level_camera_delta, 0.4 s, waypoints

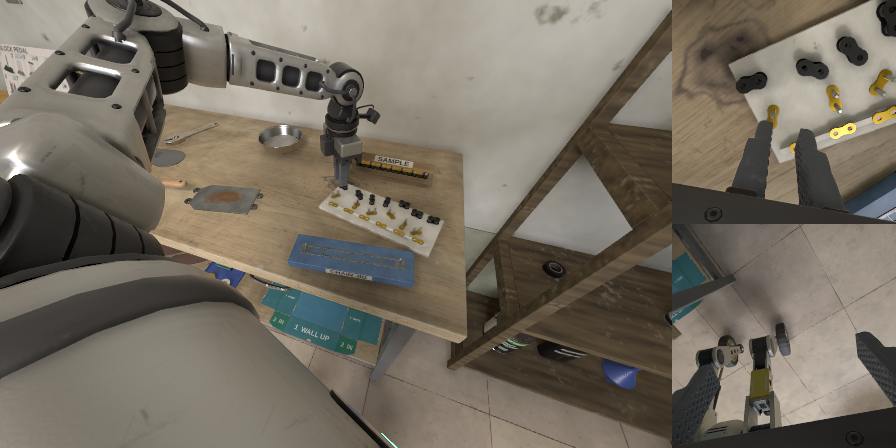R 426 193 6, 0 100 0, 78 0 -62, 110. L 12 357 480, 0 100 0, 37 0 -93, 20. Base. Head 39 48. Camera 429, 0 74 67, 100 0 0

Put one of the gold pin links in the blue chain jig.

R500501500500500500500 L485515508501492500500 B500500500
